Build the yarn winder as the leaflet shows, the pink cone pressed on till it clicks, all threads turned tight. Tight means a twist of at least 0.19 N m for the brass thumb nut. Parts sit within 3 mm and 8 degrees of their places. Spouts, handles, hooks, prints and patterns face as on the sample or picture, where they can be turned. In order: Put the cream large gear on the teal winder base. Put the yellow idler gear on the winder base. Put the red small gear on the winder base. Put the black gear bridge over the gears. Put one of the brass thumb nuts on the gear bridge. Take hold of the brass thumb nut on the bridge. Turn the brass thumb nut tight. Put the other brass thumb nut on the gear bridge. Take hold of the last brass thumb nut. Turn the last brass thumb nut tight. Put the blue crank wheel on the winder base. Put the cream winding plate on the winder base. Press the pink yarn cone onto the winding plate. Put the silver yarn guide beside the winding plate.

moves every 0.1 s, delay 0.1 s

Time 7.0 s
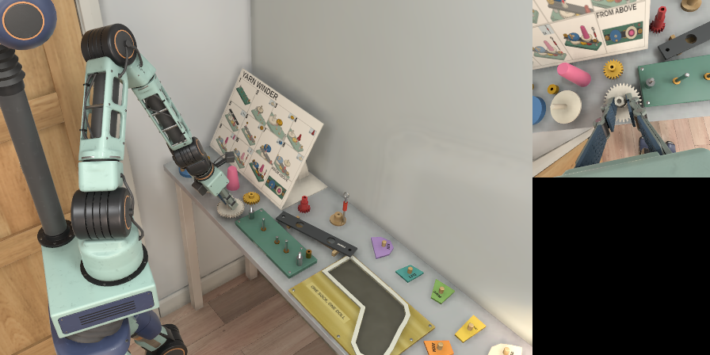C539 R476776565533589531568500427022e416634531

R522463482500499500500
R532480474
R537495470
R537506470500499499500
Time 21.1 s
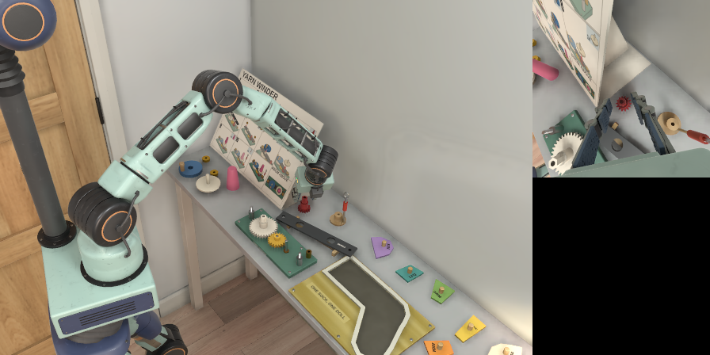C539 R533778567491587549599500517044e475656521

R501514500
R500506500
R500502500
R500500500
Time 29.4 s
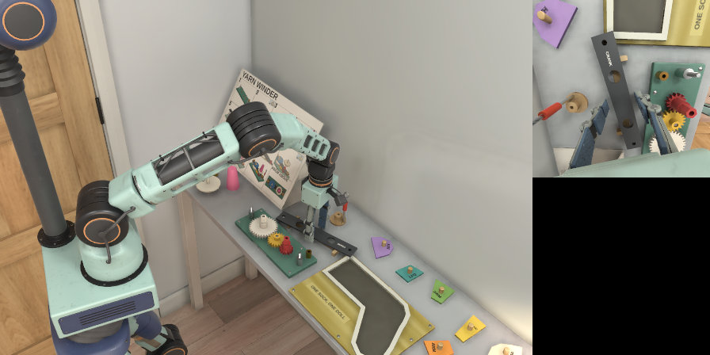C539 R539785539500600499441499419058e495659487

hold
hold
hold
R500499500500500500472
hold
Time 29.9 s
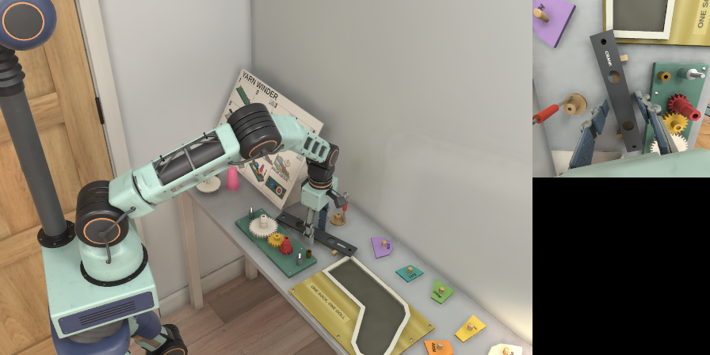C539 R539786539500600499441499419058e496660487

R500500500
hold
hold
hold
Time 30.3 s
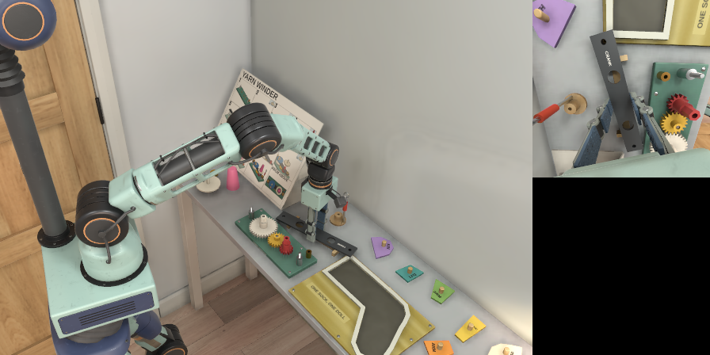C539 R539786539500600499441499419039e496659487

hold
hold
R500494500
R500484500
R499469499500498500500
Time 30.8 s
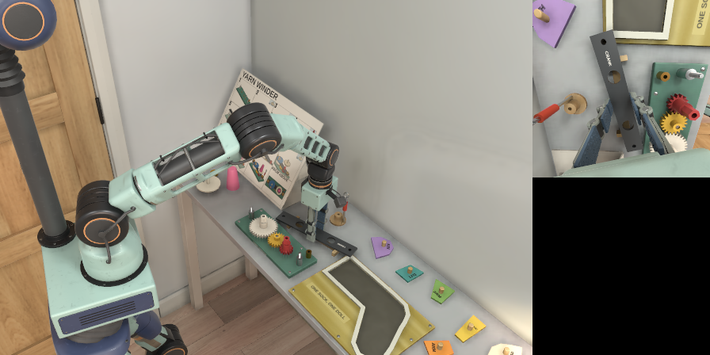C539 R539785539500600499441499419038e495659487

R496458498500494500500
R489456496500483500500
R482463492500470500500
R478476490500463500500
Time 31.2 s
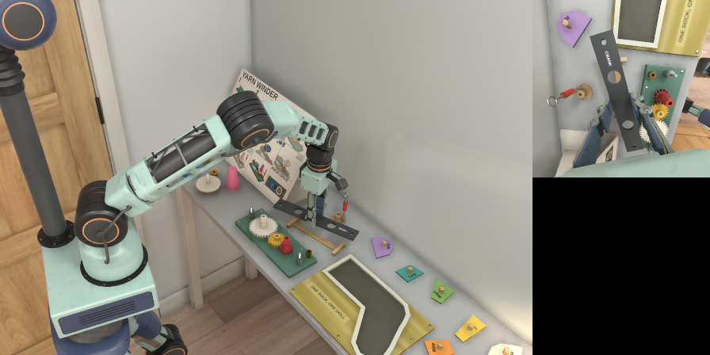C539 R537769538500600499451500413038e491649482

R476489490500461501500
R476498491500460500500
R477501491500460500500
R479502492500460500500
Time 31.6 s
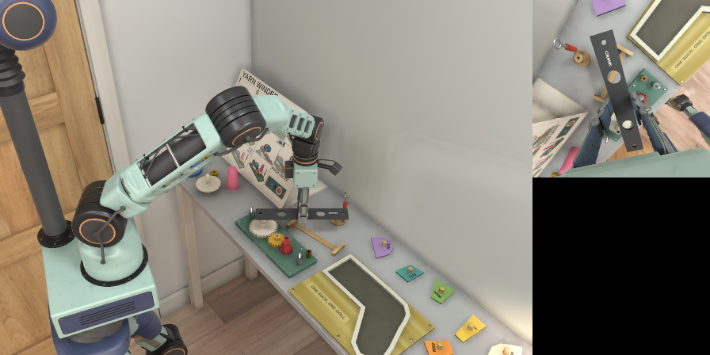C539 R526762534500600500509500400038e487642473

R481503494500461500500
R483503495500461500500
R484503497500460500500
R487503498500461500500
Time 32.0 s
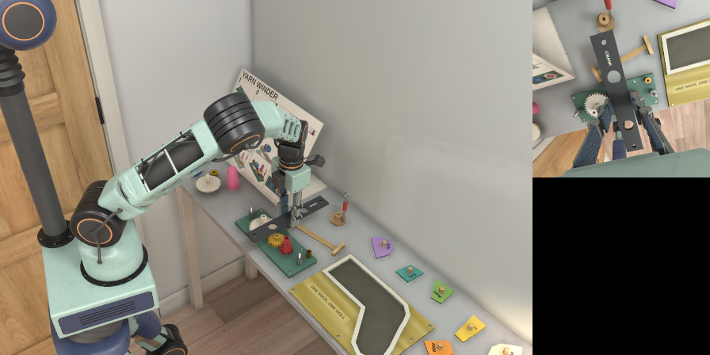C539 R517763531500600500565500424038e487641466

R489503500500461500500
R491503501500460500500
R493503502500460500500
R494503504500460500500
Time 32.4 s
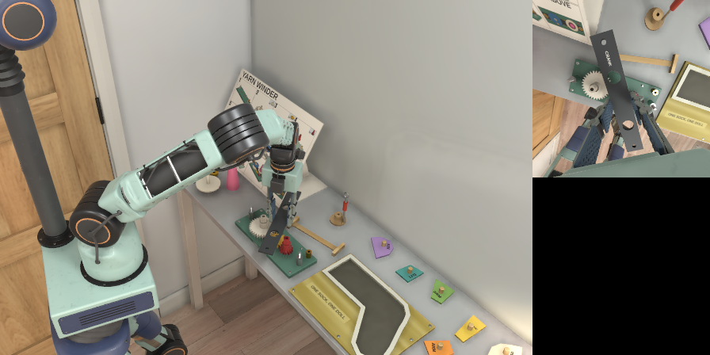C539 R512764531500600500597501474038e489644462

R495503504500460499500
R496504504500462499500
R496505504500465500500
R497506503500475500500
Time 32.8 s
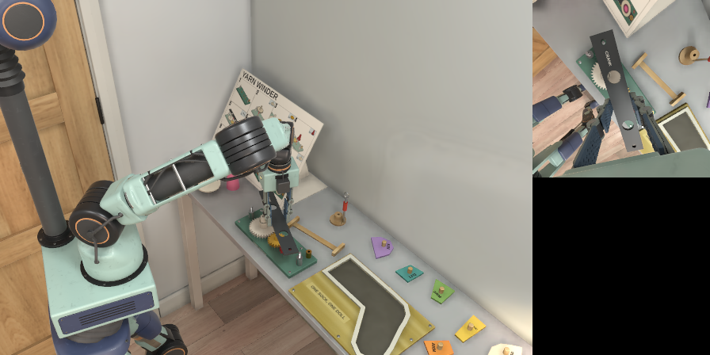C539 R510766533500600500594500534038e492650460

R498506502500485500500
R499503501500493500500
hold
hold
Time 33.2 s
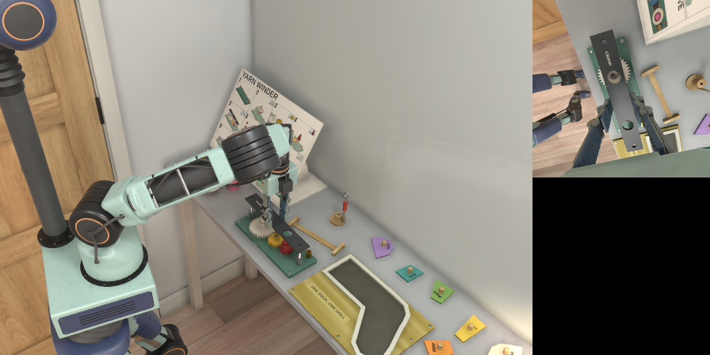C539 R509768534499600500581501558038e494653460

R500500500500500500500
R499501500
R498504500499499500500
R497508500498498500500
R498511501
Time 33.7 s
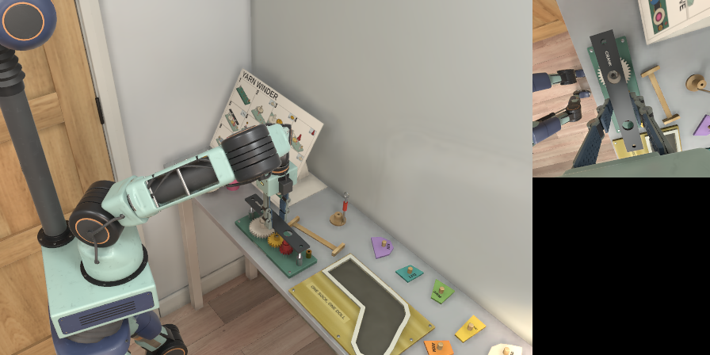C539 R509769534499600500581501559038e495653460

R499511501
R500509500
R501506499
hold
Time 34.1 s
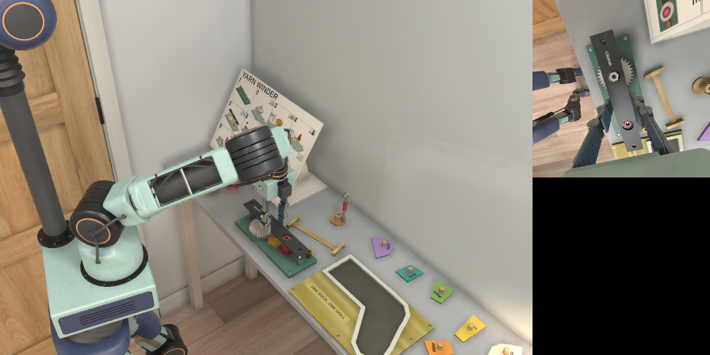C539 R508773534499600498580502560038e496656463

hold
hold
R500504500
R500509500
R500512500
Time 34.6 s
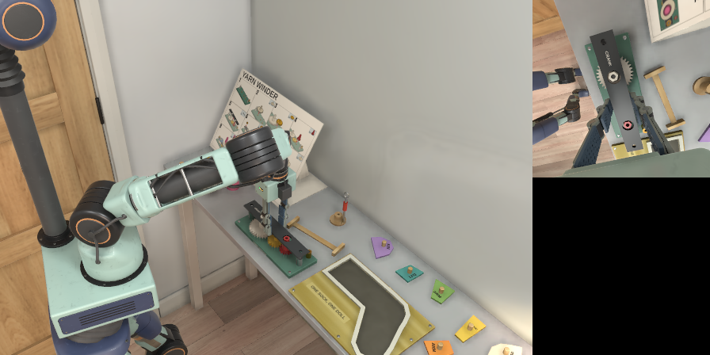C539 R508774534499600498580502560038e496656463

R500509500
R500504500
hold
R500500500
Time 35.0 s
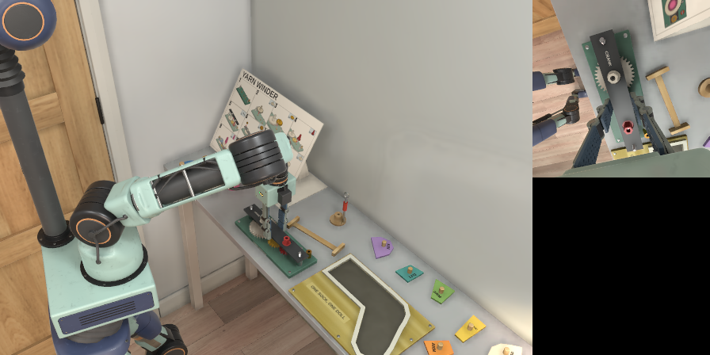C539 R508778534499600498580502560038e497658464

hold
R500500500500500500515
hold
hold
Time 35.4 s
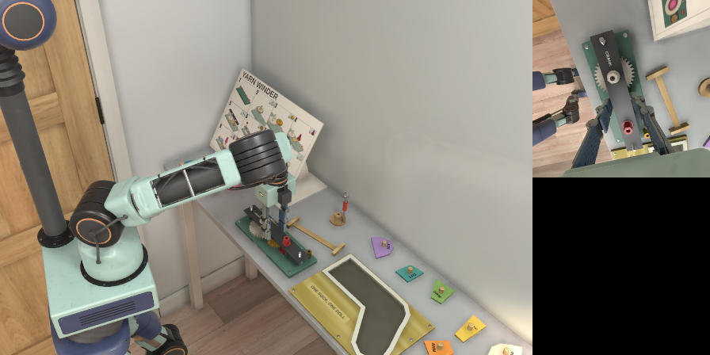C539 R508778534499600498580502560046e497658464

hold
hold
hold
R499493502
R497485505500498500500
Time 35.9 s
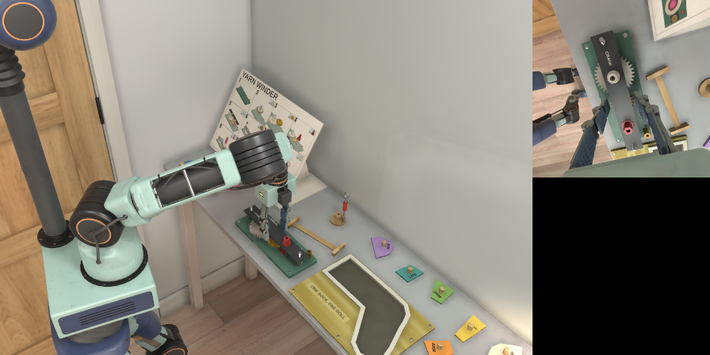C539 R508778534499600498580502560053e497658464

R490478516500492500500
R483476529500487500488
R477481538500484500500
R475489541500482500500e502507530
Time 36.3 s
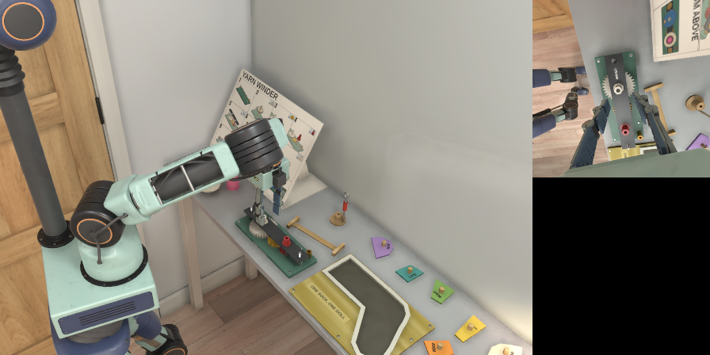C539 R503769544500600499571501570048e496655467

R475494542500481500500
R474495543500481500500
R474496543500481500500
R475496542501481500500
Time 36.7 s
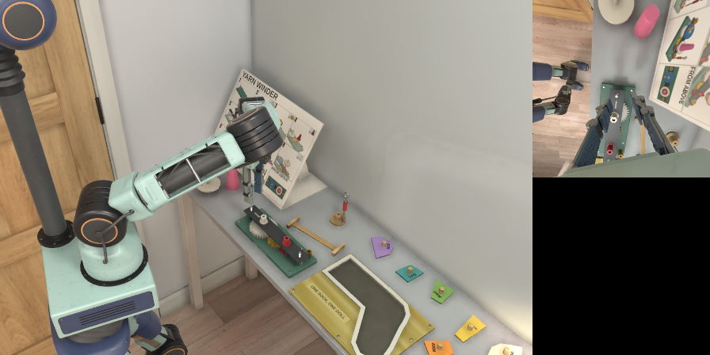C539 R492766562500600498548502588041e496658482

R475495543501481500500
R474495542501481500500
R474496542501482500500
R475496541500482500500
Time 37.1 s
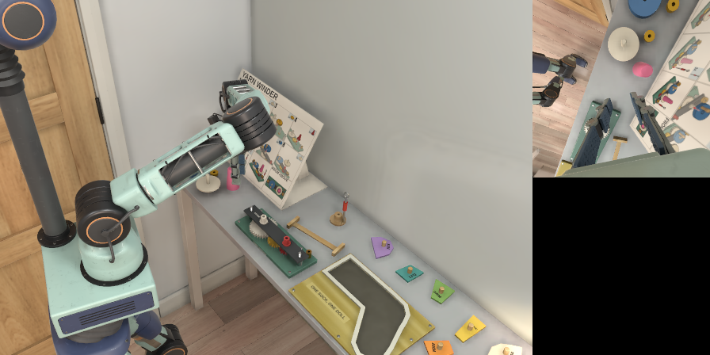C539 R481764581500600498520502598041e493663499

R475495542500482500500
R474495543501481500500
R475496542501481500500
R475496542501482500500
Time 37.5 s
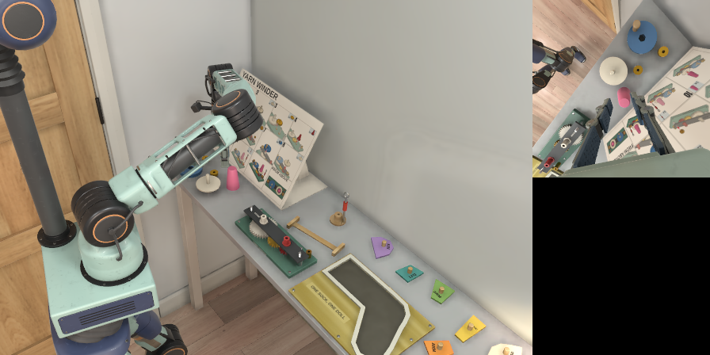C539 R471762600500600498492502600041e486668516

R475496542501482500500
R475497542501481500500
R475502542501481500500
R476510540501483500500
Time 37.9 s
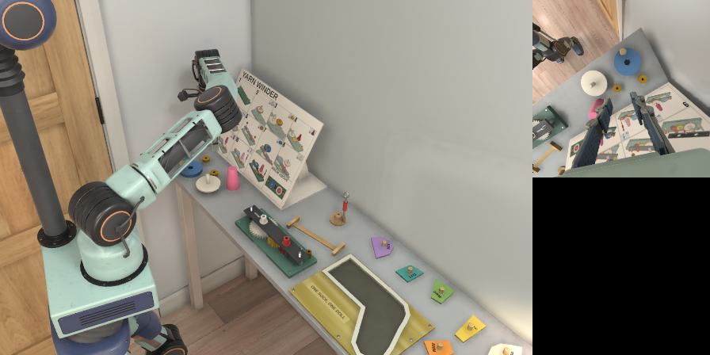C539 R460761619500600498464502593041e474675533

R481525531501487500500
R488537520501491499500
R496533509501496499500
R499522503
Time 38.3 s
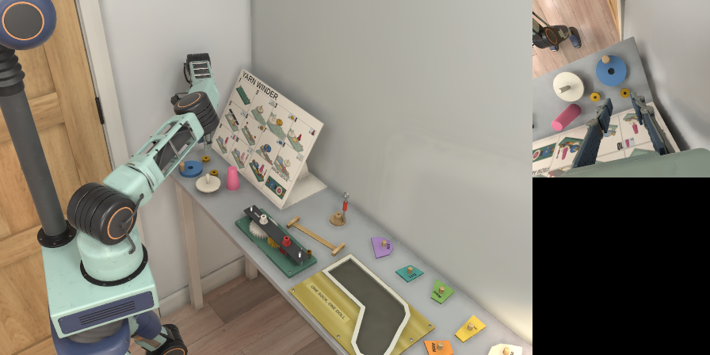C539 R453772631501600498447502585041e459687545

R501510500
R501504500501500500500
hold
hold
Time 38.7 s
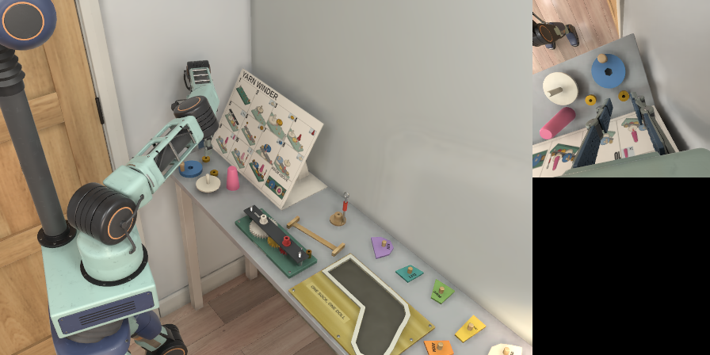C539 R453776632501600499447501585041e459690546

R500504503500501500500
R500509505500503500500
R499518504
R500523502
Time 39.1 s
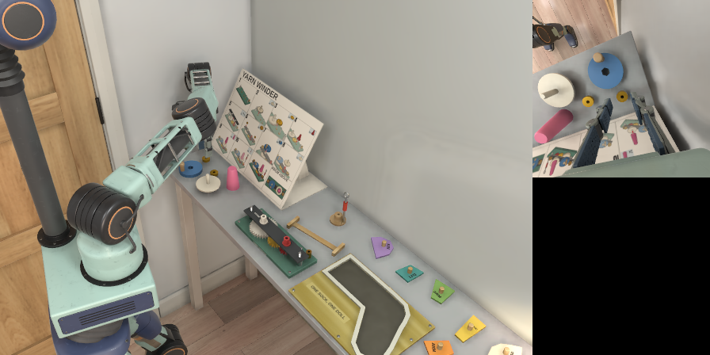C539 R453779633501600499449501586041e457692547

R500520500
R500512500
R500506500
R500502500
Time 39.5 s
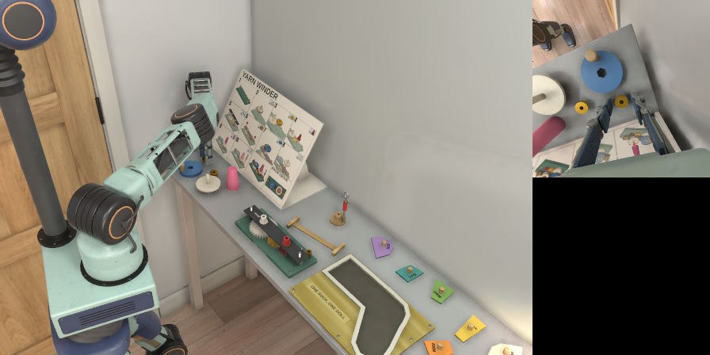C539 R453787633501600499449501586041e456697548

hold
hold
R500500500500500500476
hold
hold
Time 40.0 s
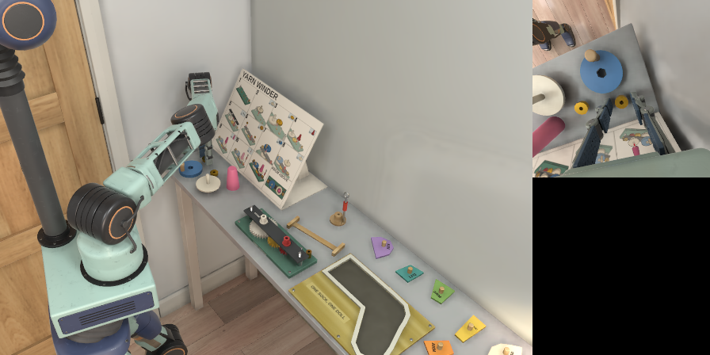C539 R453787633501600499449501586041e456697548

hold
hold
hold
hold
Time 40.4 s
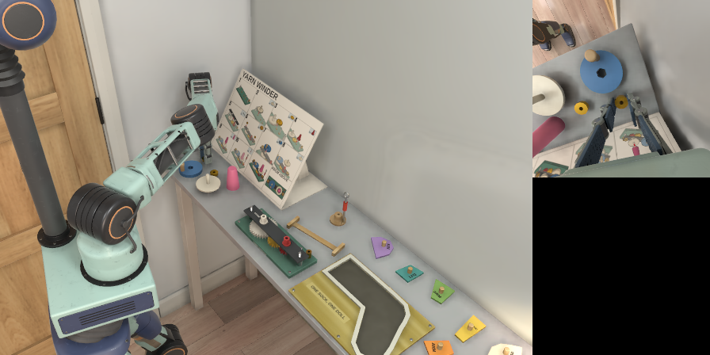C539 R453787633501600499449501586026e456697548

hold
R500492500
R500483499
R502469493500498500500
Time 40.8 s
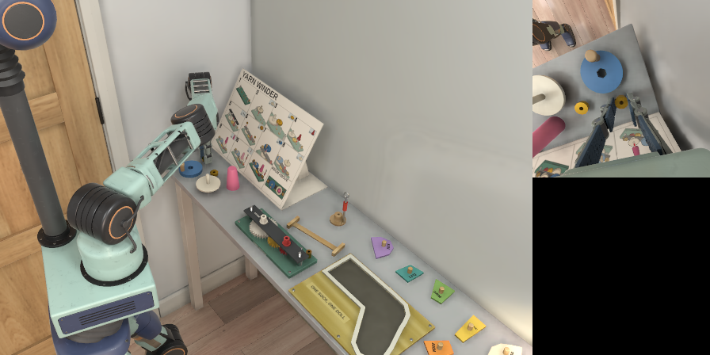C539 R453786633501600499449501586026e456696548

R504461485500496500500
R507463472500492501500
R510474459499489501500
R513487451499487500500e542477462
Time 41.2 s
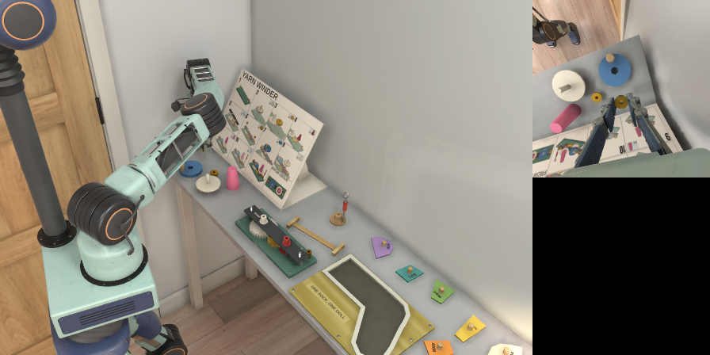C539 R454771626501600500444501583026e466684541

R513496449499486500500e539485460
R515499449499485501500
R518499449499485501500
R521500450498485501500
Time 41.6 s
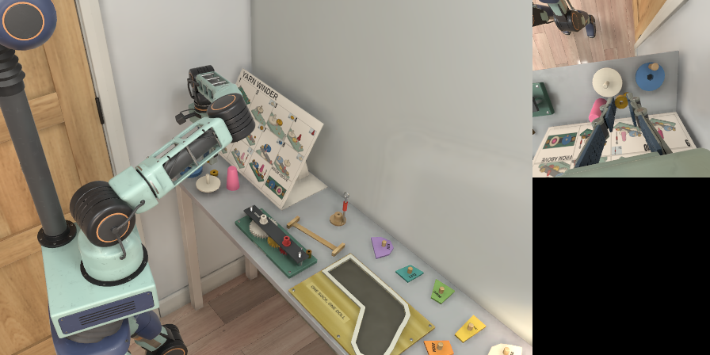C539 R460768604501600500428501569026e484675522

R524500452498485500500
R528500454499485500500
R531500456499484500500
R535501458499484500500
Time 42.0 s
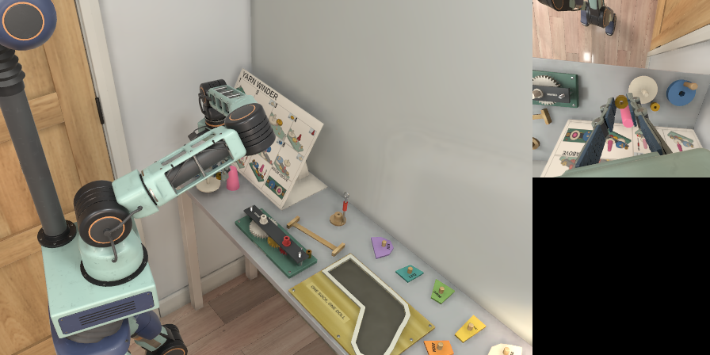C539 R469767583501600499414501551026e494670503

R537501461499485500500e515502456
R536501464499486500500
R533502467499487500500
R524504476500490500500
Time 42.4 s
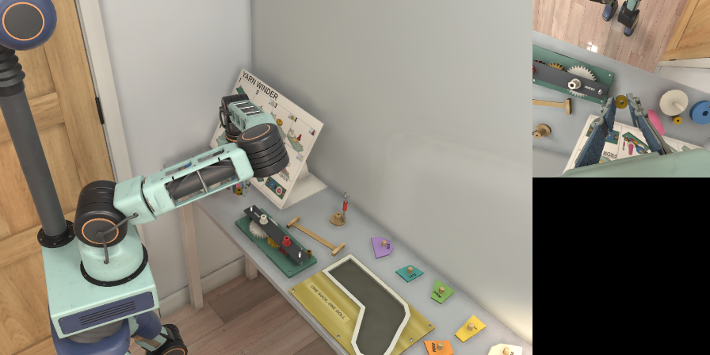C539 R484768565500600499404500530026e501670483

R514505486500494500500
R506504494
hold
hold
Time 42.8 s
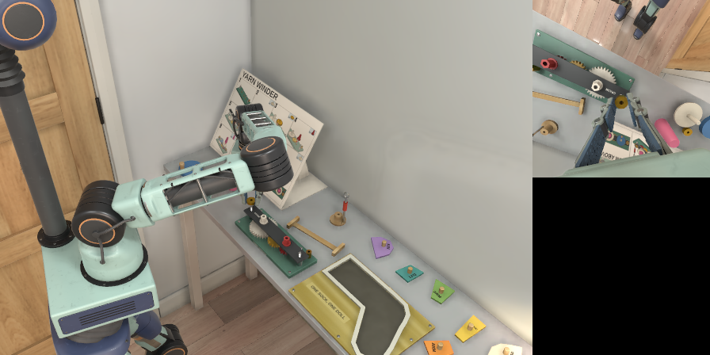C539 R491769557499600499402500520026e502671475

hold
R500504501
R500508501
R500509501
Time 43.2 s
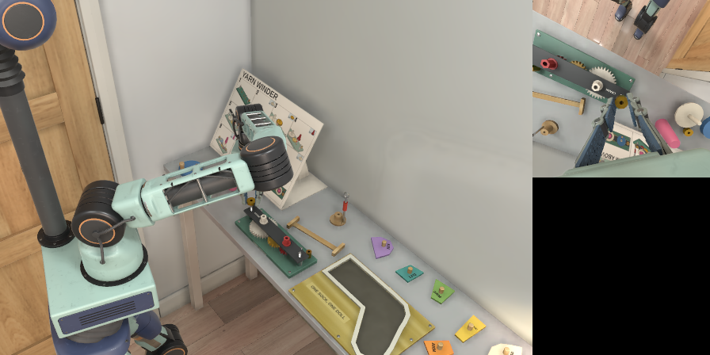C539 R491770557500600499402500520026e502671476

R501506501
R500503500
hold
hold
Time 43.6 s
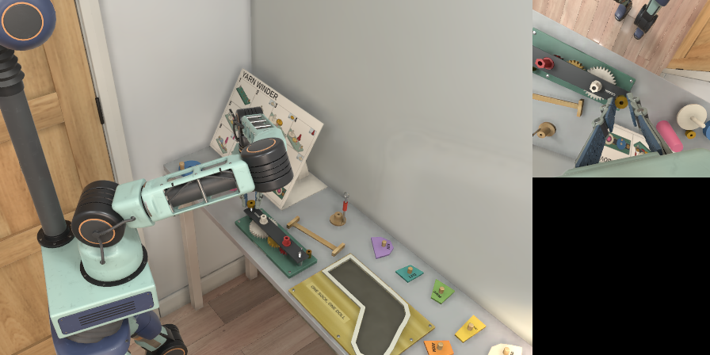C539 R491772558500600499402500520026e502673476

R501502501
R501501501
R501500501
R501500501501500500500
hold
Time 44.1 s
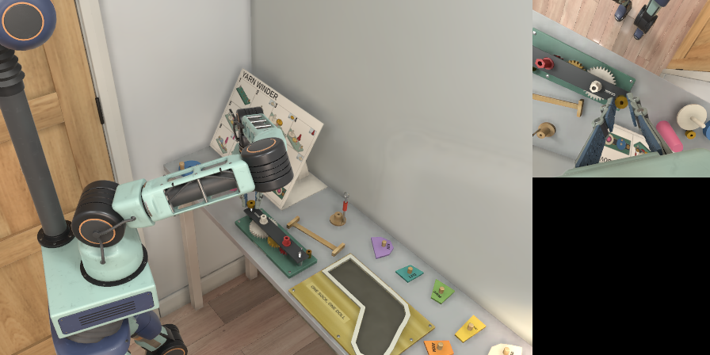C539 R491772558499600499402500520026e502673476

R500499502
R499499501
R499500500
hold
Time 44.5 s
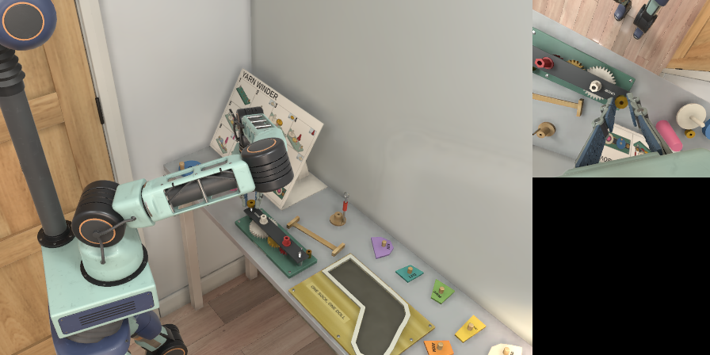C539 R491772558499600499402499520026e502673476

R501500498
hold
R502500500
hold
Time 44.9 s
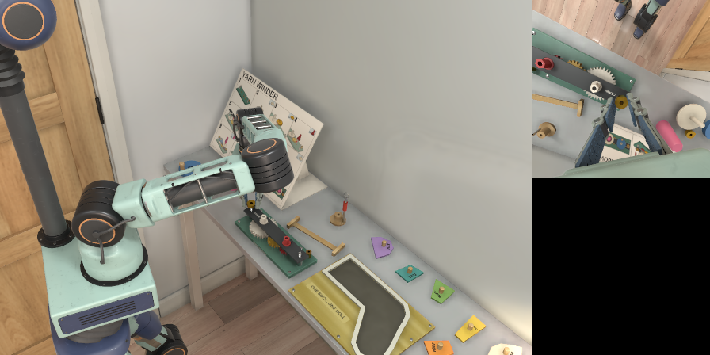C539 R492772557499600500402499520026e502672475

R500501502
R499502501
R499504501
hold
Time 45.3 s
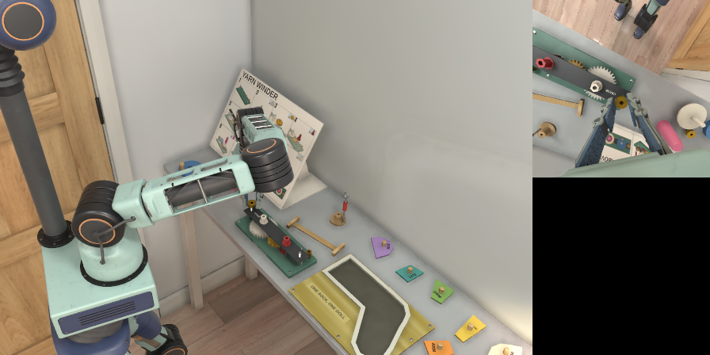C539 R492772558499600499402500520026e502672476

hold
R500503501
R500502501
R501501501
hold
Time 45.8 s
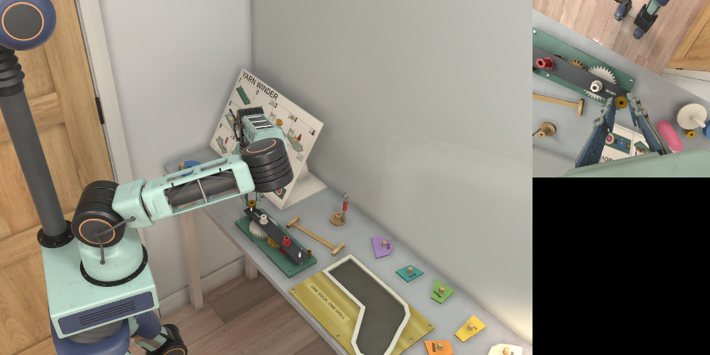C539 R492772558499600499402499520026e502673476

R500500502
R499500502
R498500501
R497500499
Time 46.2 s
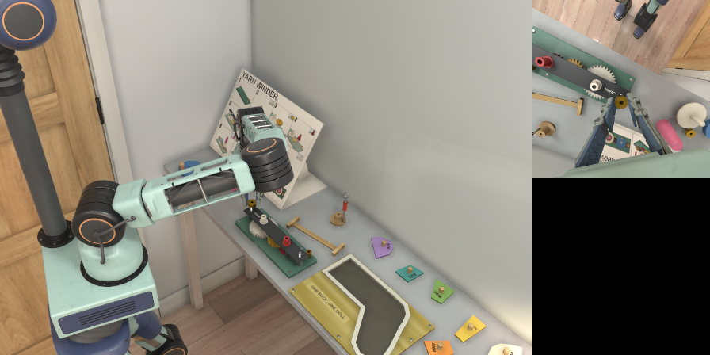C539 R492772558499600499402499520026e502673476

hold
R499500498
R500500498
R501500498
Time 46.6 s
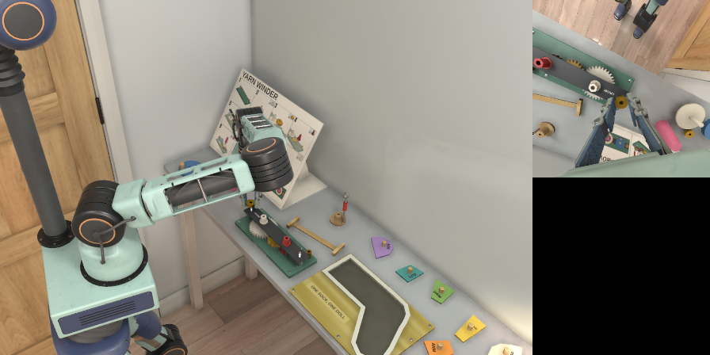C539 R491772558499600500402499520026e502672476

R502500498
R503500499
R502500501
R502500502
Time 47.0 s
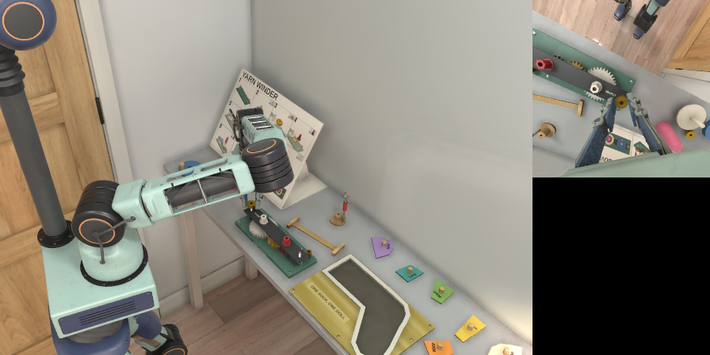C539 R492772557499600500402499520026e502672475

R500501502
hold
R498502501
R498504500
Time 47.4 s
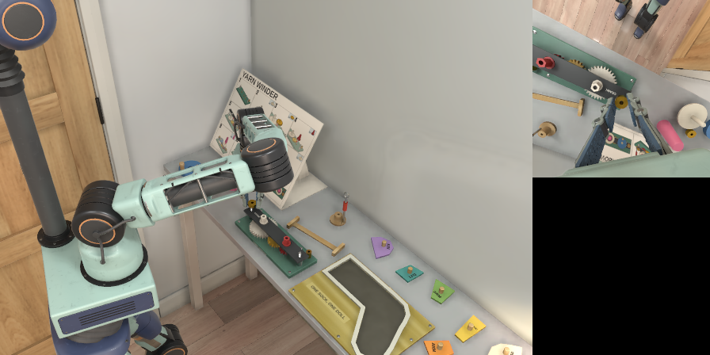C539 R492772558500600499402500520026e502672476

hold
hold
R498503501
R499502501
R500501501
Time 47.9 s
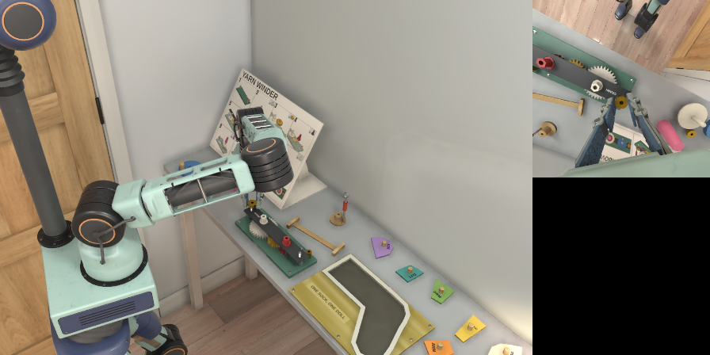C539 R492772558500600499402500520026e502672476

R501501501
R500500502
R499500502
R498500502
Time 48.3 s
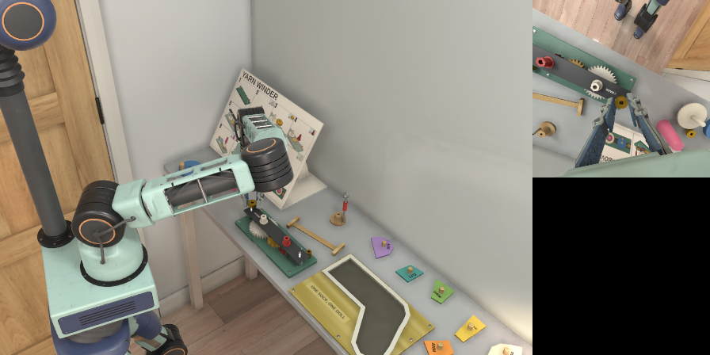C539 R492772558499600499402499520026e502672476

R497500501
R497500499
hold
R499500498
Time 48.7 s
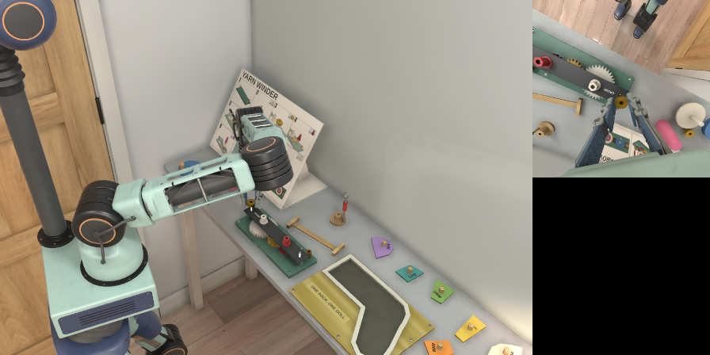C539 R491772558499600500402500520026e502672477

R499500498
R500500497
R502500497
R503500498e501504498
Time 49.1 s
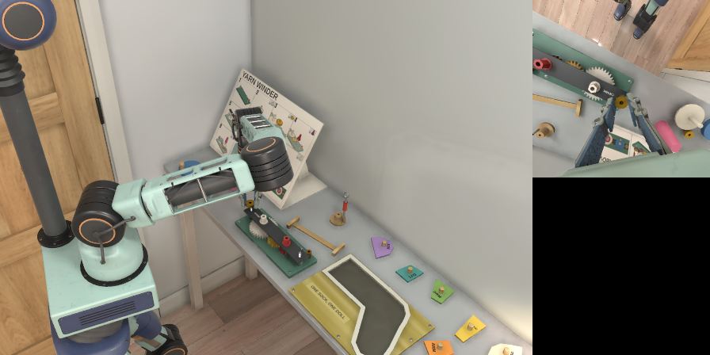C539 R491772557499600500402499520026e502672476

hold
R502500501
R502500501
R502500502
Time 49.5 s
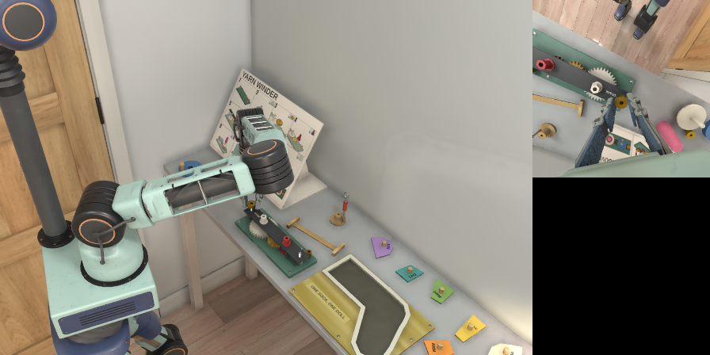C539 R492772557499600499402499520026e503673475

R501500502
R500501502
R499502501
R498503501
